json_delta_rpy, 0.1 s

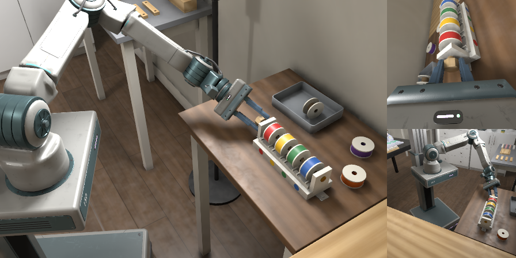R 628 137 836, 72 -57 -39, -64 -33 -70, 30. Camera 439 -684 1591, 0 73 -68, 100 -5 -4

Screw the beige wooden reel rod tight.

{"arm": {"position": {"x": 0.0, "y": -0.2, "z": 0.5}, "rotation": {"roll": 3.4, "pitch": -6.4, "yaw": -0.4}, "grip": 0.19}}
